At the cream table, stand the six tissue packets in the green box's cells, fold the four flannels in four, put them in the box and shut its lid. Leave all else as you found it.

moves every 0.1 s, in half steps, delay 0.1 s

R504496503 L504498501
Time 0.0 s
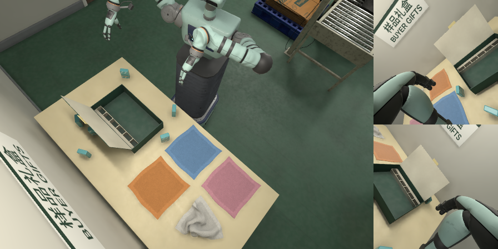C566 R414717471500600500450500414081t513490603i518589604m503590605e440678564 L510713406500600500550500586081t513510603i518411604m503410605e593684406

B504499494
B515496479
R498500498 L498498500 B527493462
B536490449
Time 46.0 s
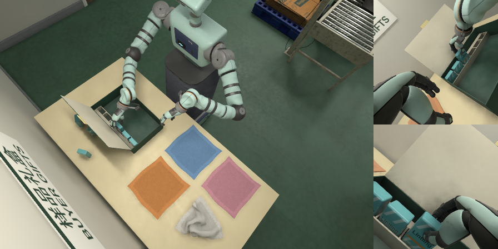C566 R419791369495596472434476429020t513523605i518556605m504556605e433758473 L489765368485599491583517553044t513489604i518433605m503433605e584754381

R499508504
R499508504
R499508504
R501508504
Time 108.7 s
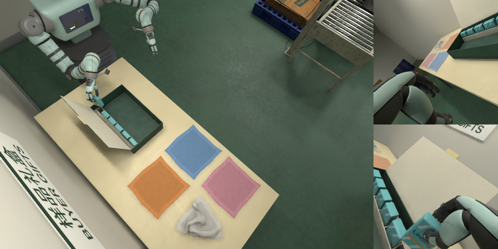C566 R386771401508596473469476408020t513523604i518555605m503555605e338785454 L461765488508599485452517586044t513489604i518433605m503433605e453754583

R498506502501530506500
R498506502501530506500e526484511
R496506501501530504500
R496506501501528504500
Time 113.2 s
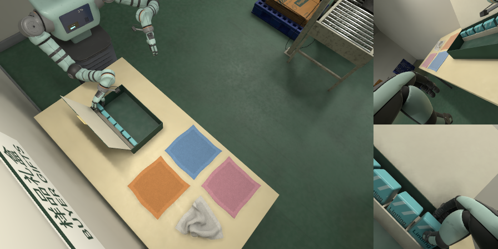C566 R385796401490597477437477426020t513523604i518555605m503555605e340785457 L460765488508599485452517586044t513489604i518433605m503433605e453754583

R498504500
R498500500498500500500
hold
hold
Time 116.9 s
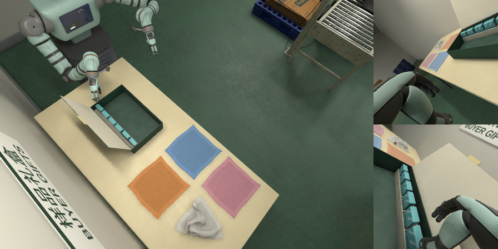C566 R388775408504599484501484401042t512512604i518566605m504566605e333786450 L461765488508599485452517586044t513489604i518433605m503433605e453754583

R497490507504472503500e478496476
R499490508504472503500
R497490507502470502500
R496490509502470500500
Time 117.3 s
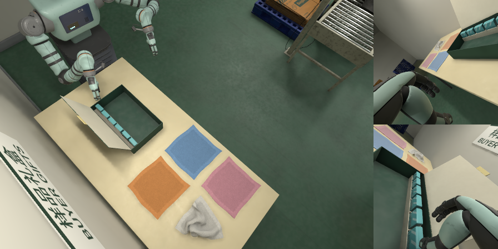C566 R388773410505599486523486404043t512512604i518567605m504567605e329786445 L460765488509598485452517586044t513489604i518433605m503433605e453754583

R496490509502472500500
R497490507502472502500
R499490508504470503500
R499490508504470503500e481490474
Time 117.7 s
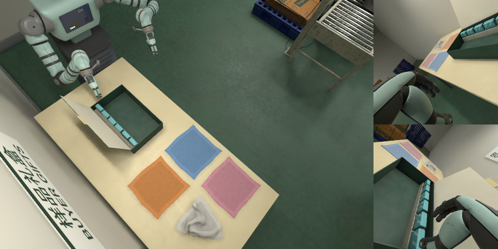C566 R388771412506599489547487413043t512512604i518567605m504567605e323785440 L460765488508599485452517586044t513489604i518433605m503433605e453754583

R497490507502472502500
R497490507502472500500
R496490509502472500500
R497492507502474502500t500499500
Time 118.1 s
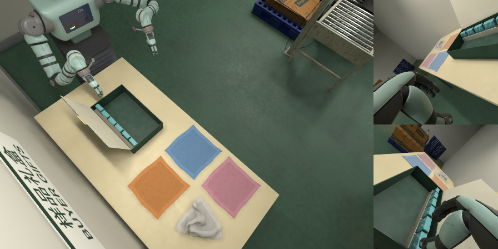C566 R388770413507599492564489424043t512512604i518567605m504567605e320783436 L460765488508599485452517586044t513489604i518433605m503433605e453754583

R499492506502480502500
R499494504502488500500
R498496502
hold
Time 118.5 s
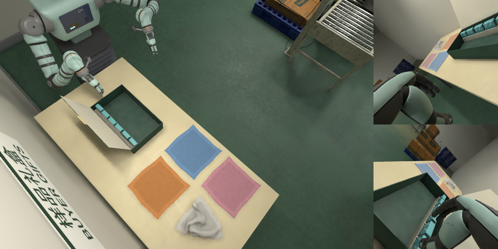C566 R388769415506600494575491434043t512511604i518567605m504567605e318782434 L460765488509599485452517586044t513489604i518433605m503433605e453754583

hold
B499502497
B495508489
B489517477
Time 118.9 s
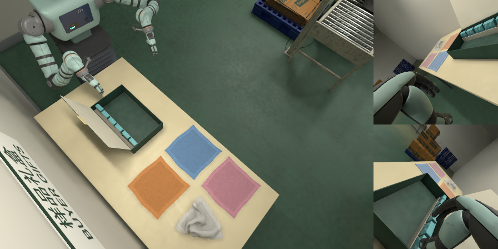C566 R388769415507600494575491434044t512511604i518567605m504567605e318782435 L460765487508599485453517586044t513489604i518433605m503433605e454754583

B484527464
B480535453
B476542444
B472548436
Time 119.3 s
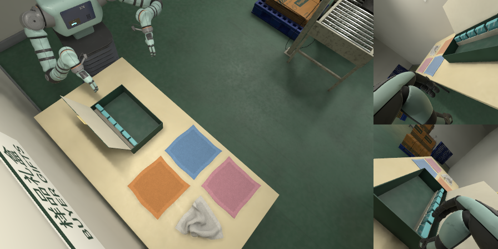C566 R378769421506600494567491427044t512511604i518567605m504567605e312782449 L458765486507599484462517591044t513489604i518433605m503433605e461754582

B470552431
B470555427
B469557425
B469556426
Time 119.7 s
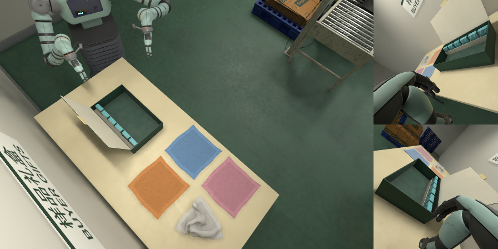C566 R360769441504600492548491413044t512511604i518567605m504567605e301782488 L453765486503598483484517597044t513489604i518433605m503433605e481754577

B470554428
B472551432
B475545440
B478539448
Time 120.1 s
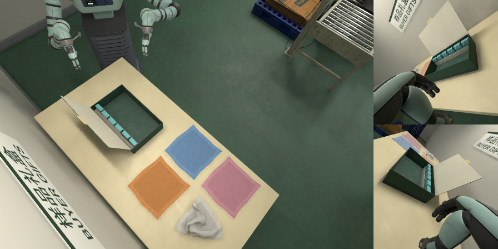C566 R350769460503600491530491405044t512511604i518567605m504567605e300782513 L450765486500598483503517598044t513489604i518433605m503433605e492754571

B482531458
B486523469
B491514481
hold
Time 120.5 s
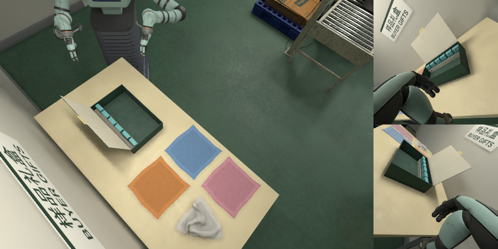C566 R345769474501600491517491402044t512511604i518567605m504567605e302782533 L447766486497598483516517597044t513489604i518433605m503433605e500754564

B501502499
B502505498
B503510496
B504514495
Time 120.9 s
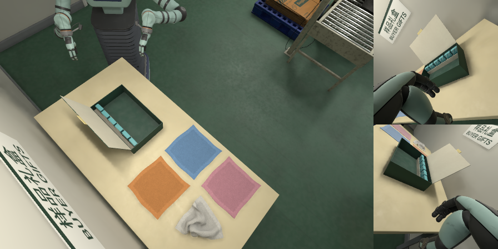C566 R344770474502600491516491402044t512511604i518567605m504567605e303782535 L446765485497599483518517597044t513489604i518433605m503433605e502754563

B504518494
B505522492
B507526490
B508529488
